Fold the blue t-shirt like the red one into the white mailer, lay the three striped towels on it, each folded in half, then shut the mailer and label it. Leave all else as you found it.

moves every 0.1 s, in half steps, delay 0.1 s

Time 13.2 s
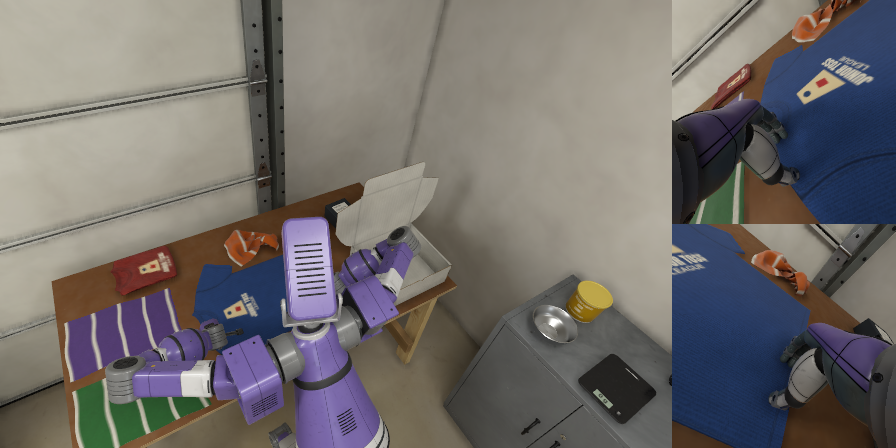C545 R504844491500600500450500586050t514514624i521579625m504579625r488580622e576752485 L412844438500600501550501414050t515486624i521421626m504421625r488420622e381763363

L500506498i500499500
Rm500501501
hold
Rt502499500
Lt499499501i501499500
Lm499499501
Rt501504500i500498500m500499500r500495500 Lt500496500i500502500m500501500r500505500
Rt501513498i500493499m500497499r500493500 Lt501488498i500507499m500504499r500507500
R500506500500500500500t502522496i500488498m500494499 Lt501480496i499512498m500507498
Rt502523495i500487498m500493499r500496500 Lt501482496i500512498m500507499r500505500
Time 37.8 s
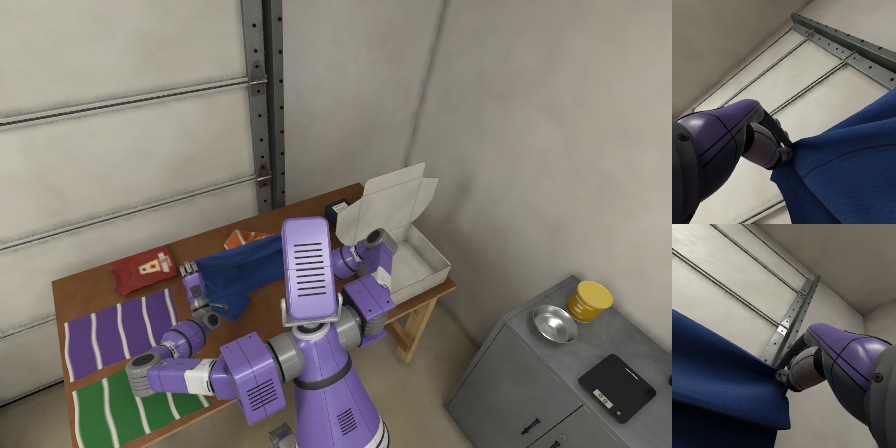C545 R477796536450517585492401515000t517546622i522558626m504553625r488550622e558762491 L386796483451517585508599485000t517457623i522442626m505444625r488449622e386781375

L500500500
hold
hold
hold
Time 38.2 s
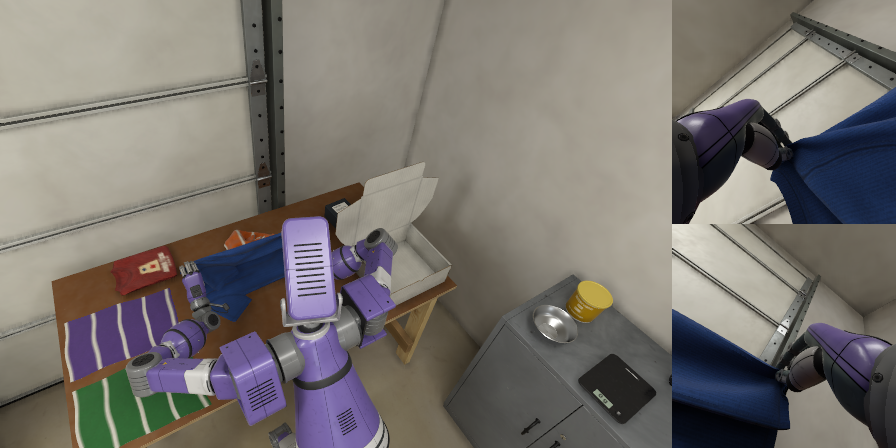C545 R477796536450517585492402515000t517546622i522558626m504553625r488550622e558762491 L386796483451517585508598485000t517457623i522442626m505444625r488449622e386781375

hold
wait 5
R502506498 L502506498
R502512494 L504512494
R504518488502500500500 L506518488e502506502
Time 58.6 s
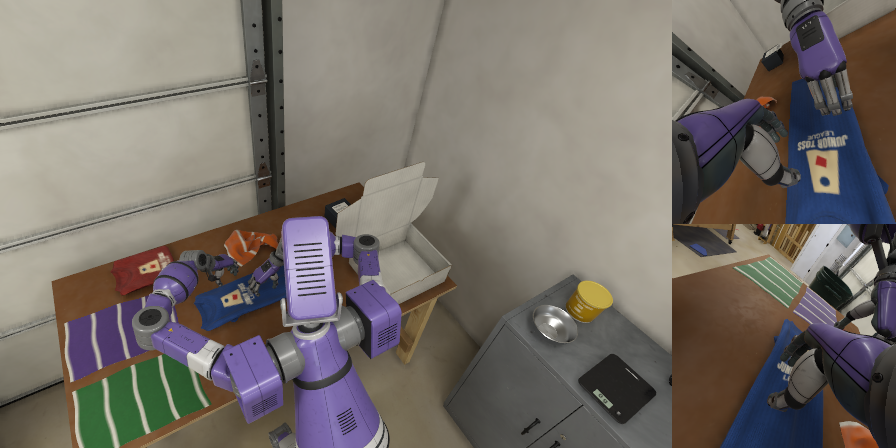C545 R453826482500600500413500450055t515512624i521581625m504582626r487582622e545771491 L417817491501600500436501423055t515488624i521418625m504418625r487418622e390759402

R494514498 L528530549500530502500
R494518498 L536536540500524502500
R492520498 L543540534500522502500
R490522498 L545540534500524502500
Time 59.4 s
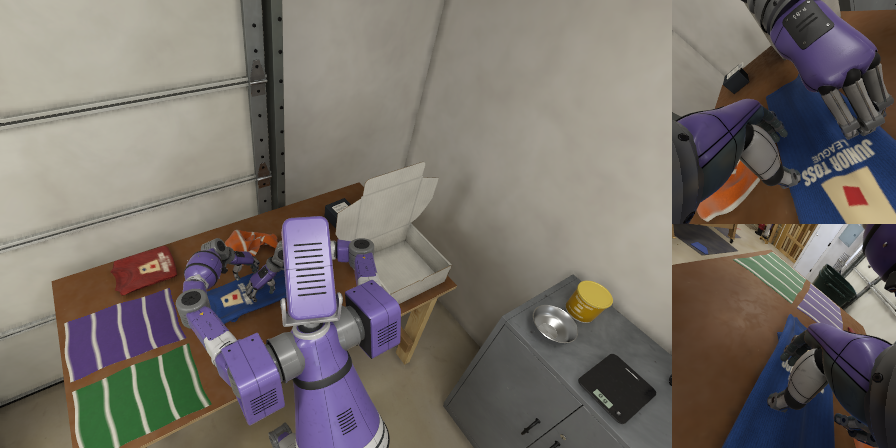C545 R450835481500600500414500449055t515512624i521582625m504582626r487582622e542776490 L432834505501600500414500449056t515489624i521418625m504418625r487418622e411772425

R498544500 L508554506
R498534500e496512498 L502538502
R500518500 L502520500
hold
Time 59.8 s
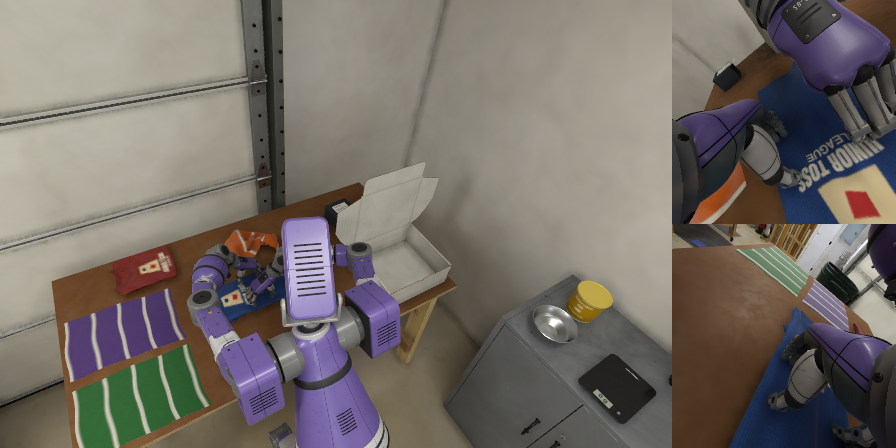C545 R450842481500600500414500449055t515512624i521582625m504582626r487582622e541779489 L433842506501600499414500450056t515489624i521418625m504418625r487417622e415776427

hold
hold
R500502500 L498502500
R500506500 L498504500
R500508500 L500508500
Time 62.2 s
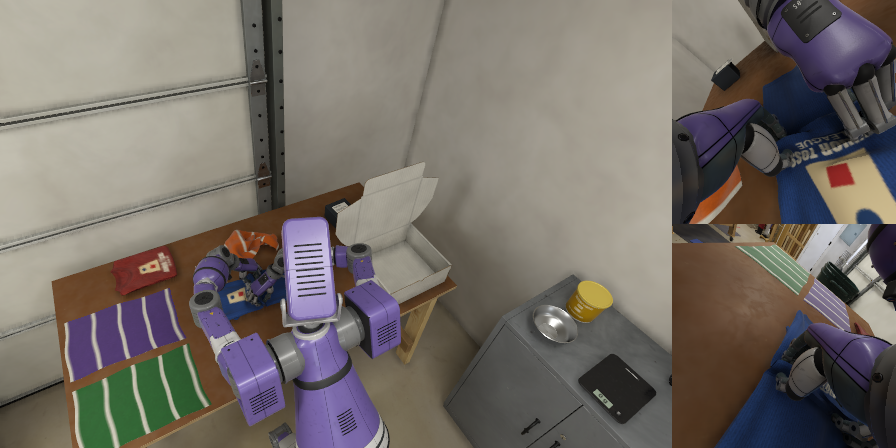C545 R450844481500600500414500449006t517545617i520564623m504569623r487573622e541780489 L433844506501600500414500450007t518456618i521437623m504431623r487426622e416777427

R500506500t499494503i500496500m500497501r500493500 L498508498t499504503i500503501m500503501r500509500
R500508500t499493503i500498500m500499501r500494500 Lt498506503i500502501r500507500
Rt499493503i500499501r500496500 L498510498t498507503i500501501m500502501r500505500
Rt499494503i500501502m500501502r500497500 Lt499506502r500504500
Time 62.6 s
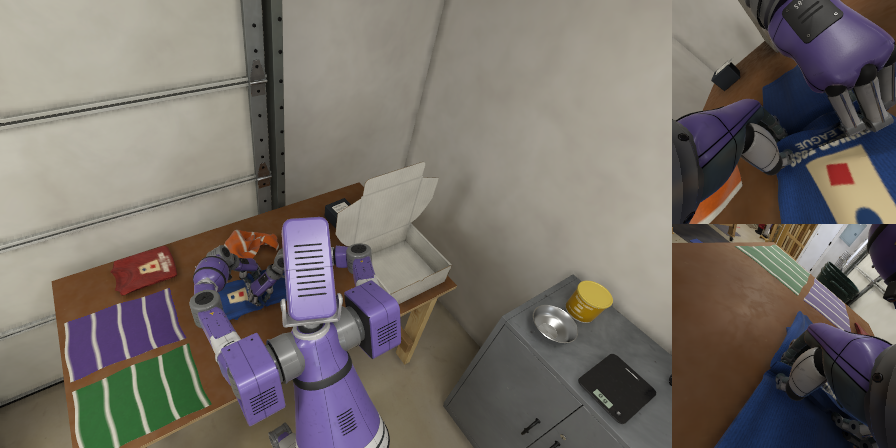C545 R449844481499600500414499449009t516539621i520562623m504565623r487564622e540780489 L433844506501600500414501450009t517461621i521438624m504435624r487436622e416777427

R504510502t499494502r500498500 Lt499505502i500499501r500503500
Rt500494502i501503501r500499500 Lt499504502m500500501r500501500
R502510502t500492502i501505501m500503501r500503500 Lt499507502i500495501m500497501r500497500
R502510502t500490502i501508501m500505501r500507500 L496510498t499511501i500492501m500495501r500492500
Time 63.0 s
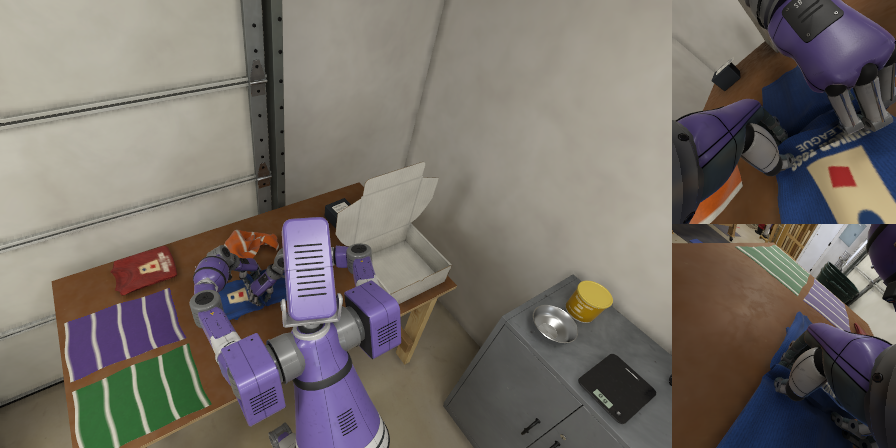C545 R450844481499600500414499449014t516534623i521562624m504565624r487562622e540780489 L434844506501600500414501450013t516465623i521439625m504436624r487439622e416777427

Rt499489502i500508501m500506501r500508500 Lt499512501i500491501m500494501r500491499
Rt499489501i500508501 Lt500512501i500491501m500494501
R502508502t499490501i500507501m499505501 Lt500509501i500492501m500495501
Rt500491501i500507501 Lt500508501m500496501r500499500
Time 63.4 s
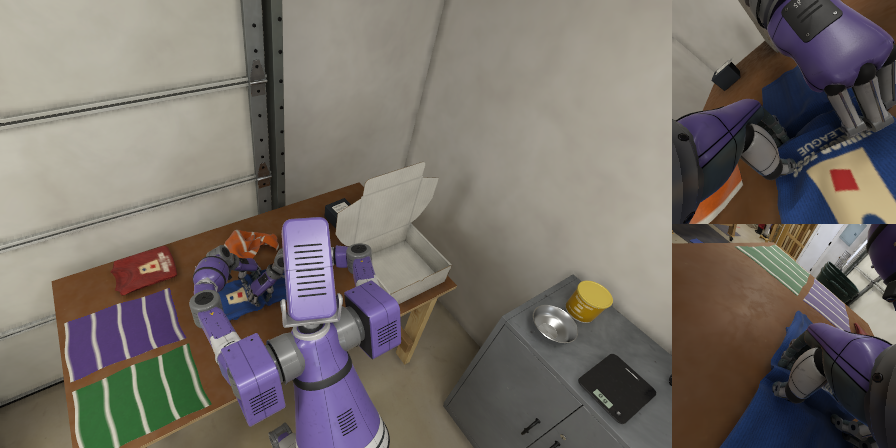C545 R450844481499600500414500449026t515527624i521568625m504569625r487570622e540780489 L433844506501600500414500450028t515474624i521432625m504431625r487430621e416777427

Rt500493501 Li500494501m500496501
Rt500500501i500500501m500499501r500496500 L498510498t500501500i500499500m500499500r500505500
Rt501515497i500493498m500496499r500495500 Lt501485497i500507498m500503499
Rt503529491i500484496m501492498 L498508500t503471491i500516496m500508498r500505500
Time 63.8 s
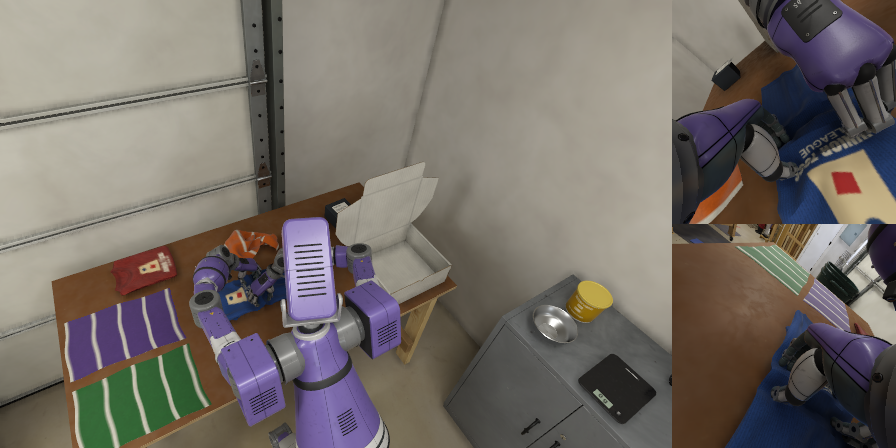C545 R450843481499600500414500449032t515523624i521570625m504570625r487569622e540780489 L433843506501600500414500450033t515477624i521430625m504429625r487432621e416777427

Rt505539484i500478493m501488496r500497500 Lt505461484i499522493m500512497
R502506500t504530486i499482494r500497500 L500508500i499518494r500502500
Rt503522489i499484494m500492498r500497500 L500508498t503478489i499516494m501508498r500503500
R502508500t503523489i499483494m500492498r500496500 Lt503478489m501508498r500504500
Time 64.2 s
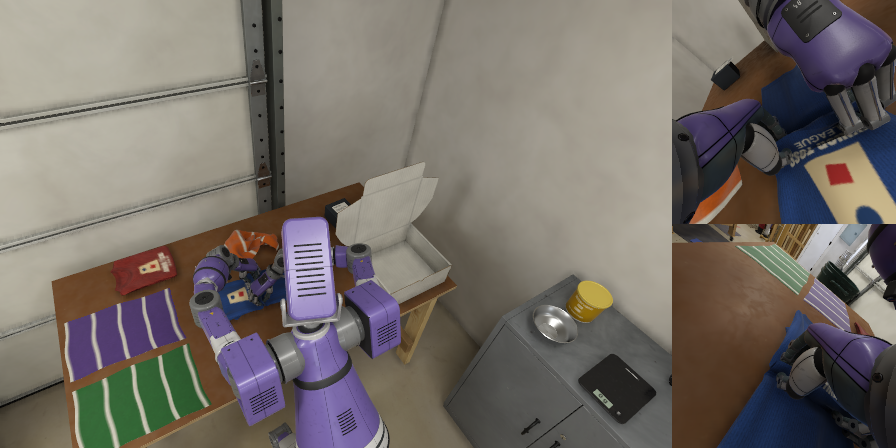C545 R450844481500600500414500449004t516543620i521561623m505563623r487564622e541780489 L433844506501600500414500450004t516457619i520439623m504437623r487436621e416777427

Rt503521489r500496500
Rt503519491i500484495m500493498r500496500 Lt503481491i501516495r500503500
Rt502515494i499487496m500494499r500496500 L498510500t502484493i501514496m500506499r500503500
Rt503523488i499482493m500491497 Lt503477489i500518494m500508498
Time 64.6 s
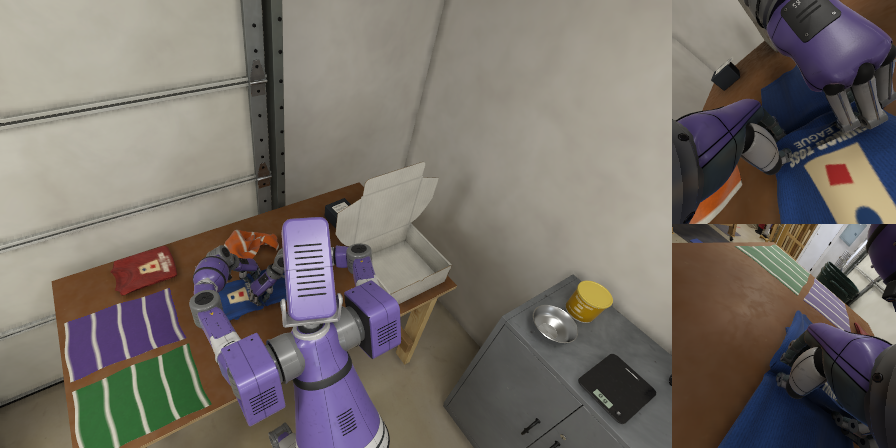C545 R450844481499600500414500449004t516542620i521561624m504562624r487561622e540780489 L433844506501600500414500450003t516457620i521439624m505438623r487439621e416777427

R502510500t504526486i499480492m500490497r501497499 Lt503475487i499520493m500509497r500503500
Rt504527485i499479492 Lt503474486i499520492m500510497
Lt503473485i499521491r500503500
Rt504528485m501490496r500497500 Li498521491m500510496
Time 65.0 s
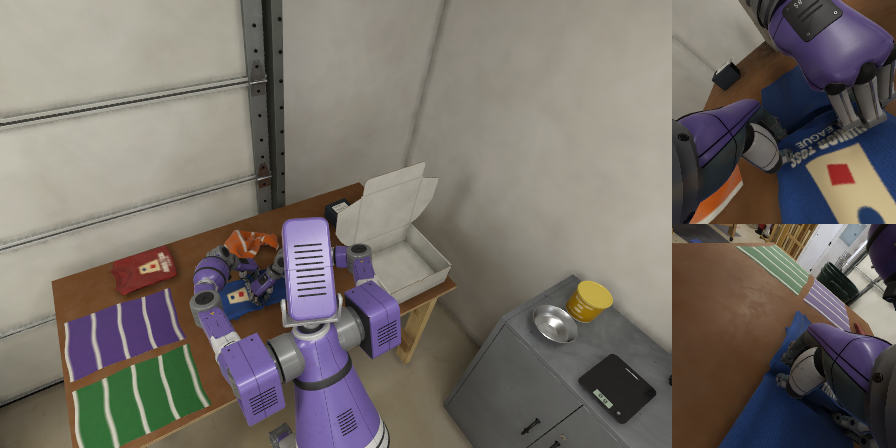C545 R450844481499600500414499449003t515542621i518560624m504560624r488559622e540780489 L433844507501600500414501450003t517457621i522440625m504440624r487441622e416777427

Ri502479491 L500510498t503472485m500510496r500503500
R502508502
Rt505529484i502478491r500497499 Li497522491m501511496
Ri498478491m500490496
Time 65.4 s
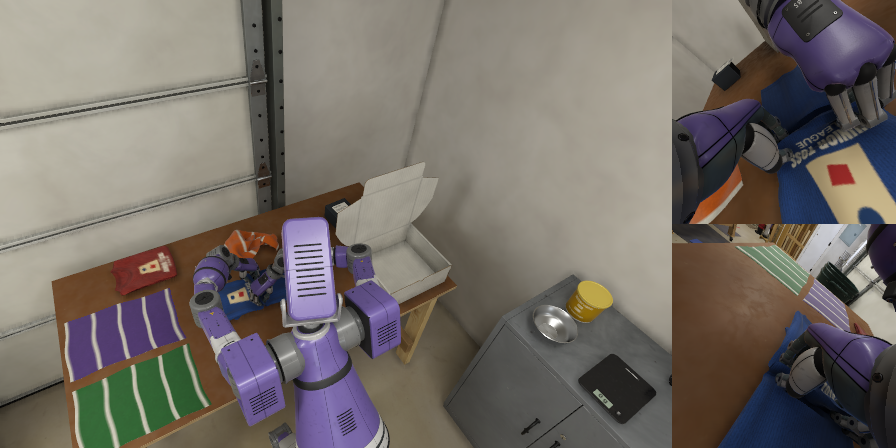C545 R449844481499600500414499449003t518542621i525559625m504560624r487558623e540780489 L433844506501600500414501450002t517457621i521440625m504440624r487443622e416777427

Ri495479491
Rt502531483i491483492m500489495 Lt505471484i504522491r501502500
Ri492482492r500496499
Ri496479491 Li503523490
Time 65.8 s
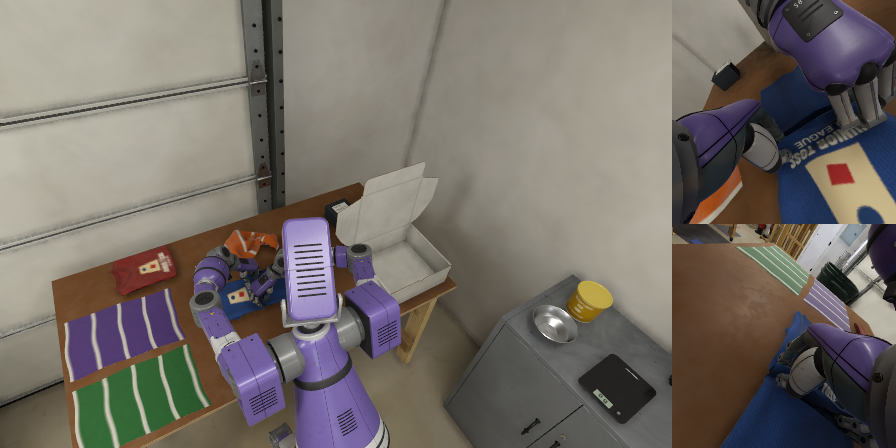C545 R450844481499600500414499449002t515542621i523559625m504560624r487557622e541780489 L433844506501600500414501450002t517457621i520440625m505441625r488444622e416777427

Lm500511495r500502499
Rm501489496
hold
hold
Rt507531483
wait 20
R502500502 L496500500500500502500
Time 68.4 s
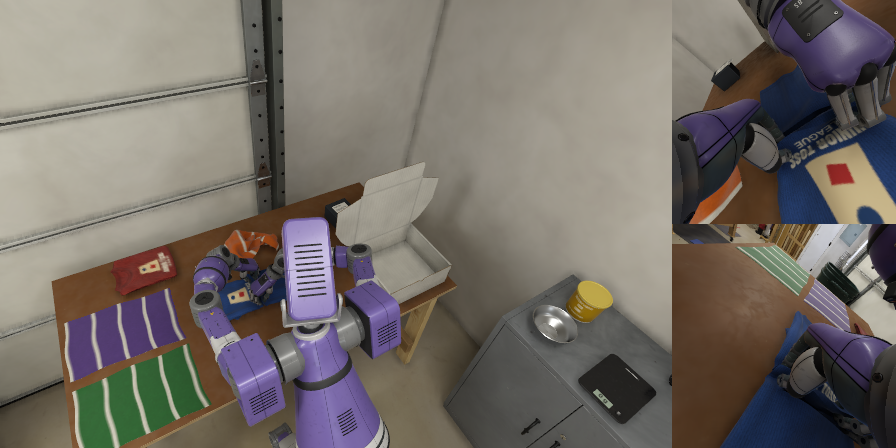C545 R450844481499600500414499449002t513541622i517559625m504559624r487556622e541780489 L434844506501600500414501450002t515457621i516440625m504441625r487445622e416777427

R502488502498502498500 L496488500
R500470502i503477490 L498472500
R500454500t507532483m501489495 L500456498
R502448498 L502448498
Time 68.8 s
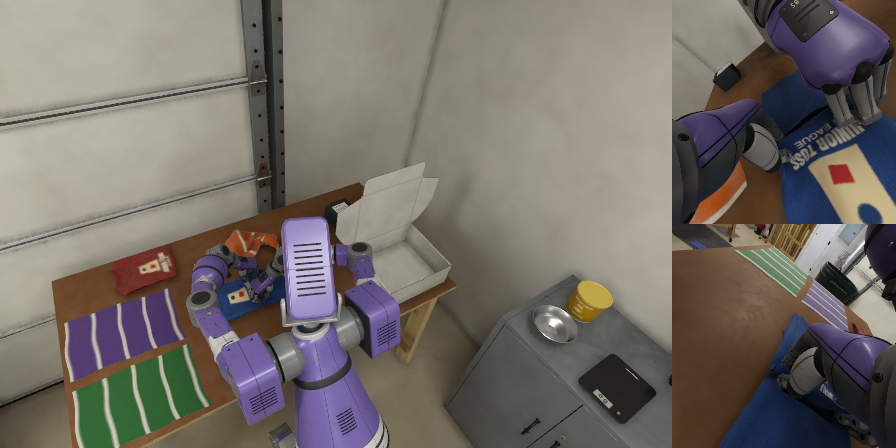C545 R450838481500600499414500450002t515541622i521559625m504559625r487556622e541778489 L433838506500600500413500450002t515457621i516440625m504441625r487445622e413774426

R502450498500500498500r501498500 L500450498
R500450496t505532482m500488495r501497499 L502450500
R500450498e502468506 L500450498e486466495
R502450496i498476490r500497499 L500450496
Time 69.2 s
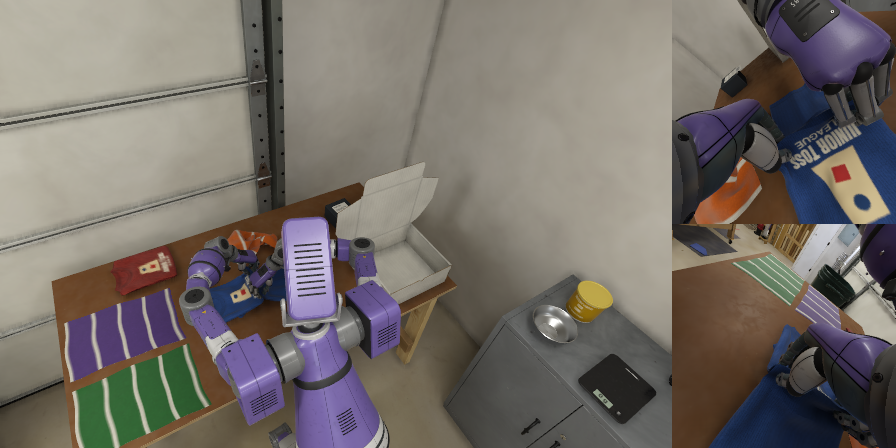C545 R450828481501600499414500450002t515542622i522559625m504559625r488555622e542772491 L433828506500600500413500450002t515457621i516440625m504441625r487445622e409768424

R502450498 L502450498
R502450498m501488495 L502452498
R500450498t505533482i499476489m501488495 L500450498
R500450498 L500450498
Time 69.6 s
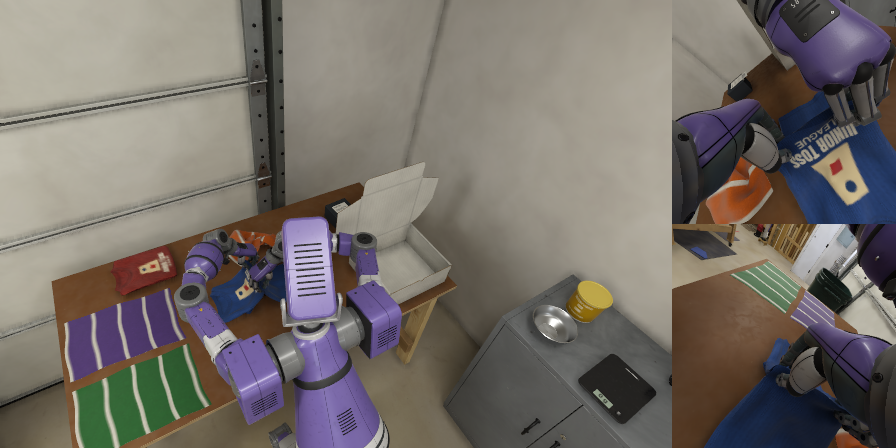C545 R451817480501600499414500450002t515541622i520559626m503558625r487555622e543767492 L434817505500600500414500450002t515457621i516440625m504441625r487445622e407763423

R500450496m501488494r500497499 L502450498
R502450498t506534481i499475488m502487494 L502450498
R502450498e502470502 L500450498
R502452498 L502450498
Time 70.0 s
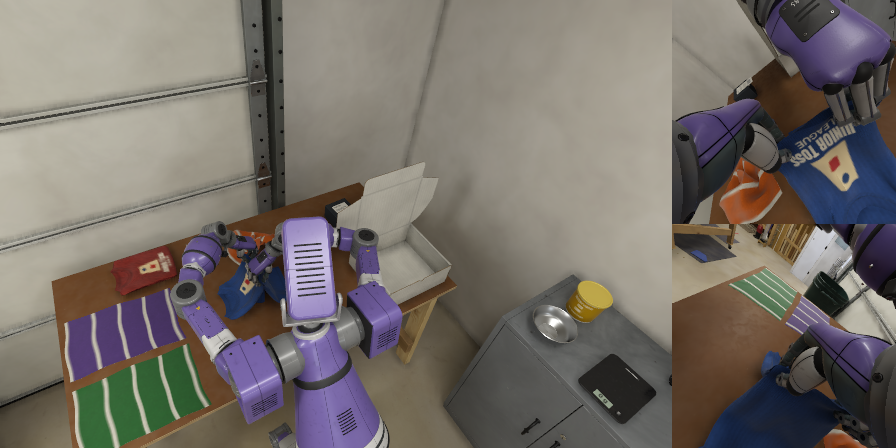C545 R451807480501600499414500450002t515541623i521559626m504559625r487554622e543762492 L434807505500600500413500450002t515457621i516440625m504441625r487445622e406758423

R502450496 L502450496
R502450494 L502452496e498468498
R502450494 L502452494
R504452492 L504452492
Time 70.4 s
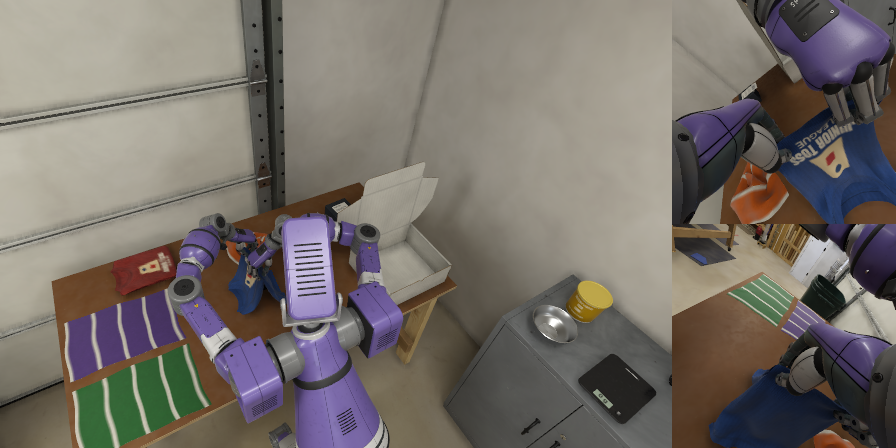C545 R451796479501600499414500450002t516541623i522559626m505559626r487554622e543757492 L434796504500600500414500450002t515457621i516440625m504441625r487445622e406751422

R504450490 L504450490
R506450490 L506450490
R506450490e504468498 L506450490
R506452490e504468498 L506452490
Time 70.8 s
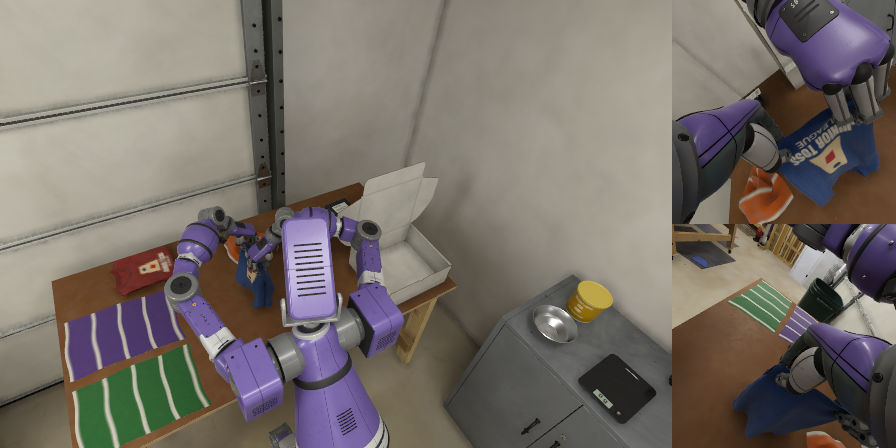C545 R453786477501600499414500450002t516541623i522559626m505559626r487554622e543752492 L436786502500600500414500450002t515457621i516440625m504441625r487445622e405746421

R504452490e502472498 L504454490
R504462492e500482498 L504462492
R502470494e502486498 L504468496
R502484496e498496500 L502484498
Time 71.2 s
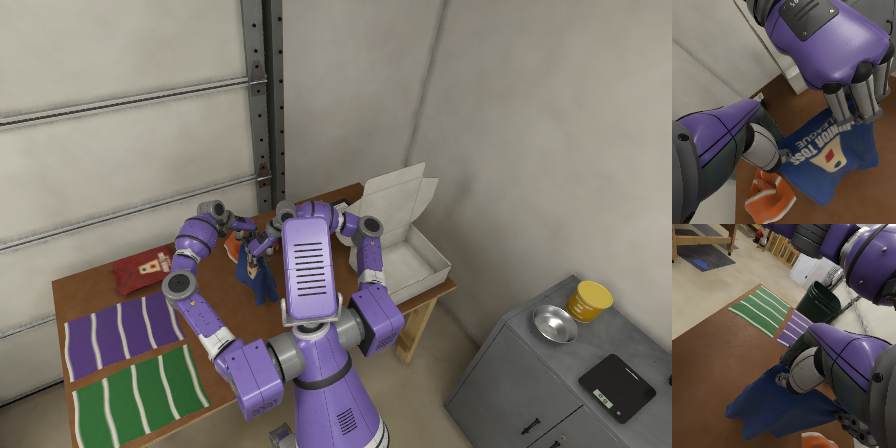C545 R453777475501600499414500450002t516541623i522559626m505559626r487554622e543747492 L437777500500600500413500450002t515457621i516440625m504441625r487445622e405742420

Re502500500
R500498500
hold
hold
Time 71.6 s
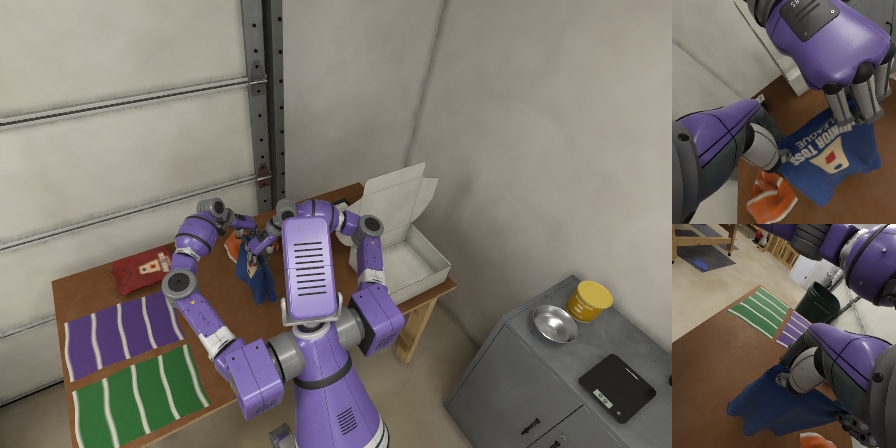C545 R453777475501600499414500450002t516541623i522559626m505559626r487554622e543747492 L437777500500600500413500450002t515457621i516440625m504441625r487445622e405742420

hold
hold
hold
hold
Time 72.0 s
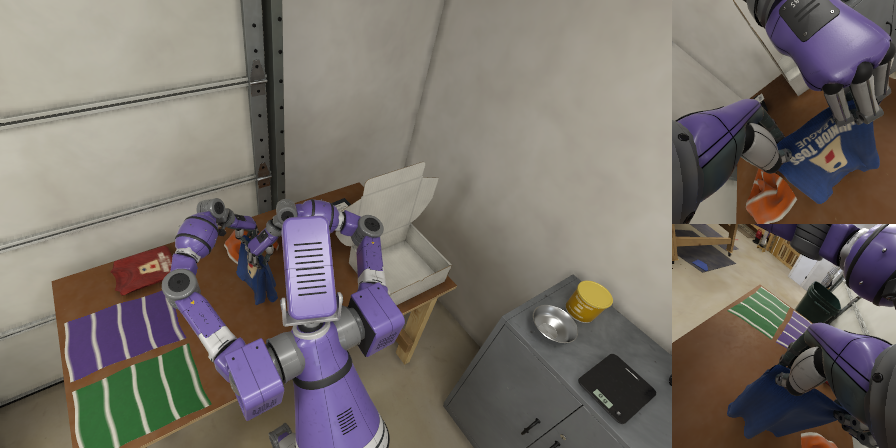C545 R453777475501600499414500450002t516541623i522559626m505559626r487554622e543747492 L437777500500600500413500450002t515457621i516440625m504441625r487445622e405742420

hold
hold
hold
hold
hold
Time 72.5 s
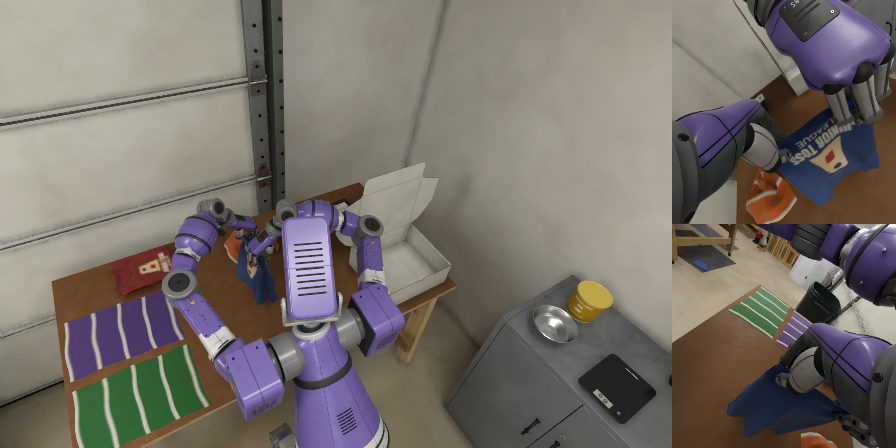C545 R453777475501600499414500450002t516541623i522559626m505559626r487554622e543747492 L437777500500600500413500450002t515457621i516440625m504441625r487445622e405742420

hold
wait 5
R496490490 L496490492
R491478480 L491478480
R485464467 L485462467
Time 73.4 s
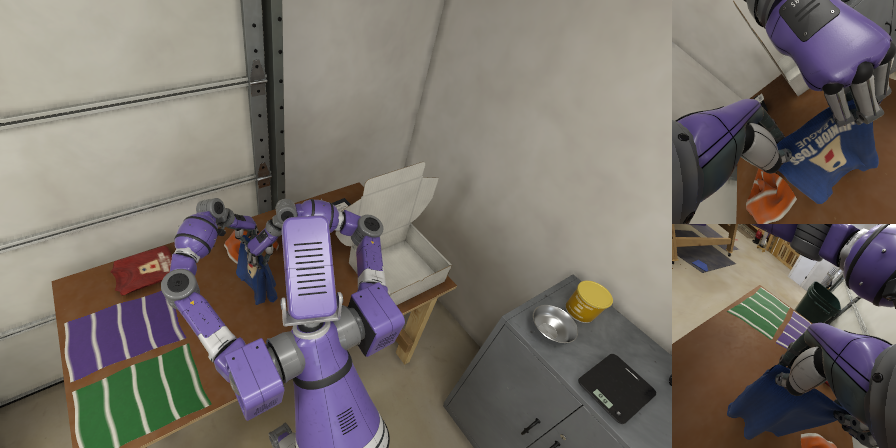C545 R453775473501600499414500450002t516541623i522559626m505559626r487554622e542746492 L436775498500600500413500450002t515457621i516440625m504441625r487445622e404741418

R482454459 L480454459
R480450453502500502500 L480450455
R478450453 L478450453
R476454453 L478452453
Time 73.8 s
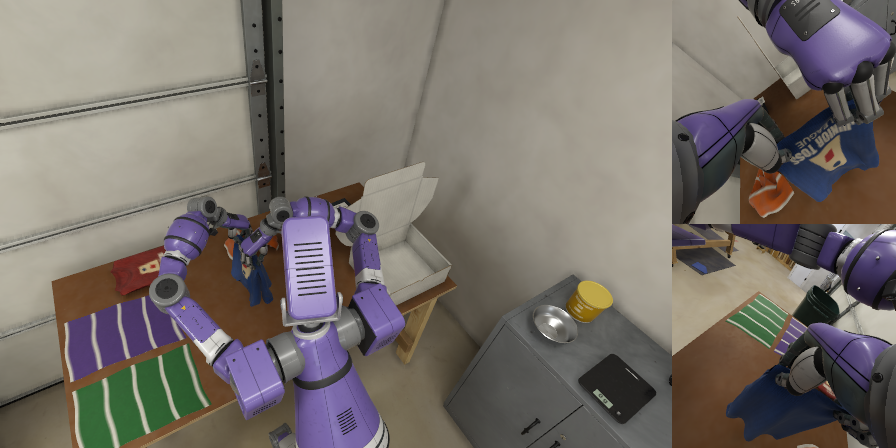C545 R449766465500600500414500450002t516541623i522559626m505559626r487554622e537740491 L432765490500600500413500450002t515457621i516440625m504441625r487445622e399737411

R474456451e466462489 L474456451e478478455
R472462449e465464487 L472462449
R468466447e463466484 L468466449
R466472447 L466472449
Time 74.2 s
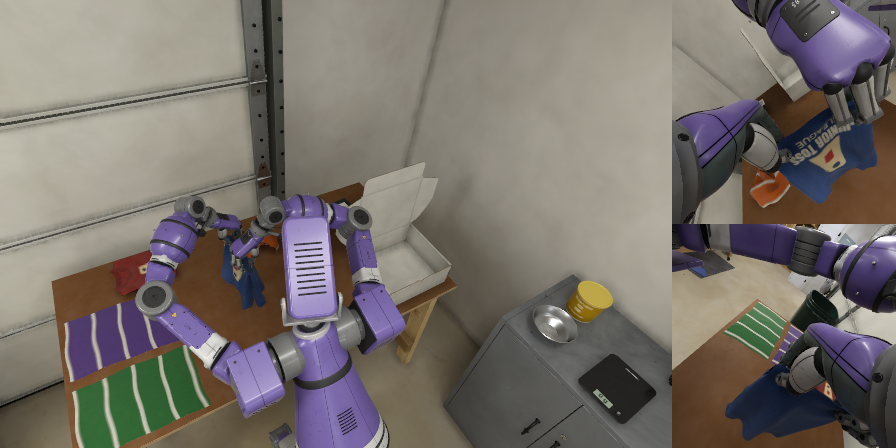C545 R443757454500600500414500450002t516541623i522559626m505559626r487554622e529733488 L426757479500600500414500450002t515457621i516440625m504441625r487445622e394733402

R466476447 L466476449
R472478455500500502500 L470478455
R479484467 L479486467
R491492484 L491492484
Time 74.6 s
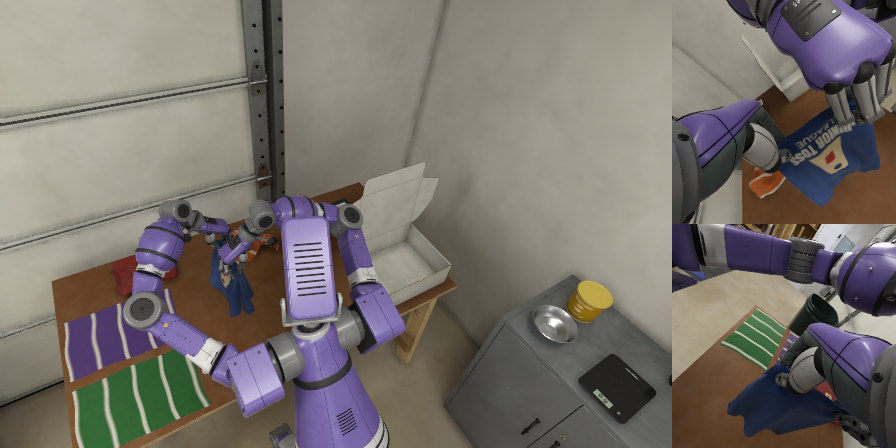C545 R437753445500600500414500450002t516541623i522559626m505559626r487554622e521729484 L420753470500600500414500450002t515457621i516440625m504441625r487445622e390733394

hold
hold
hold
hold
